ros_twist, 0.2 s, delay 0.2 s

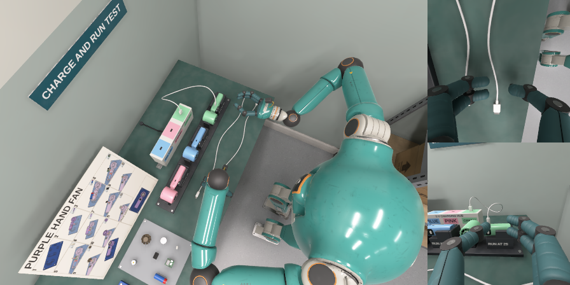R 499 -283 131, 100 7 1, 7 -100 0, 27, tips 0 -23 145, 12 22 146, -12 21 146. L 431 90 29, 0 -1 -100, -100 3 0, 28, tips 0 23 130, 12 -22 130, -12 -22 131. Base. Camera 386 235 1012, 14 -32 -94, -91 -42 1

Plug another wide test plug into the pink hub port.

right_twist: {linear: {x: 0.000, y: 0.000, z: 0.000}, angular: {x: 0.00, y: 0.00, z: 0.00}}
right_gripper: {position: 0.027}
right_thumb: {thumb_x: 0.000, thumb_y: 0.000, thumb_z: 0.000}
right_index: {index_x: 0.000, index_y: 0.000, index_z: 0.000}
right_middle: {middle_x: 0.000, middle_y: 0.000, middle_z: 0.000}
left_twist: {linear: {x: 0.000, y: 0.000, z: 0.000}, angular: {x: 0.00, y: 0.00, z: 0.00}}
left_gripper: {position: 0.028}
left_thumb: {thumb_x: 0.000, thumb_y: 0.000, thumb_z: 0.000}
left_index: {index_x: 0.000, index_y: 0.000, index_z: 0.000}
left_middle: {middle_x: 0.000, middle_y: 0.000, middle_z: 0.000}
cmd_vel: {linear: {x: 0.001, y: 0.096}, angular: {z: -0.03}}
